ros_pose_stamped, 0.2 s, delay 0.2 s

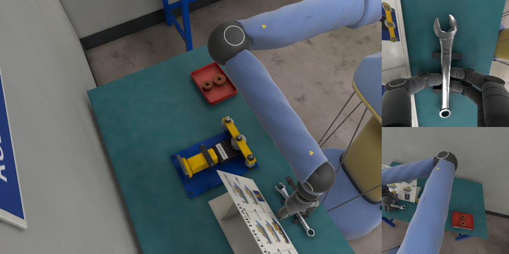R 534 147 5, -3 0 -100, -100 -3 3, 12, tips 0 -17 157, 15 17 161, -15 18 161. Base. Camera 909 352 1182, -11 -50 -86, -93 35 -8
pose: {position: {x: 0.5335, y: 0.1474, z: 0.0047}, orientation: {x: 0.718, y: -0.696, z: -0.010, w: 0.011}}
gripper: {position: 0.0120}
thumb: {thumb_x: 0.0000, thumb_y: -0.0168, thumb_z: 0.1565}
index: {index_x: 0.0152, index_y: 0.0172, index_z: 0.1613}
middle: {middle_x: -0.0152, middle_y: 0.0181, middle_z: 0.1614}
base: {forward: 0.0000, left: 0.0000, turn_left: 0.000}

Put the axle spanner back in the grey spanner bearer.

pose: {position: {x: 0.5337, y: 0.1473, z: 0.0071}, orientation: {x: 0.718, y: -0.696, z: -0.010, w: 0.011}}
gripper: {position: 0.0167}
thumb: {thumb_x: 0.0000, thumb_y: -0.0199, thumb_z: 0.1567}
index: {index_x: 0.0152, index_y: 0.0203, index_z: 0.1615}
middle: {middle_x: -0.0152, middle_y: 0.0213, middle_z: 0.1619}
base: {forward: 0.0001, left: 0.0001, turn_left: 0.000}
